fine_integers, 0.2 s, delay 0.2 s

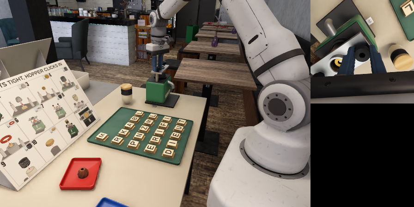R 610 -294 197, 0 0 -100, 27 96 0, 24. Base. Camera 107 525 500, 47 -75 -46, -84 -54 2
60996,-29361,19732,4289,31088,-50,2449,0,0,0

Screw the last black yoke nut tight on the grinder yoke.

61012,-29358,19710,4308,31102,-41,3948,19,0,0
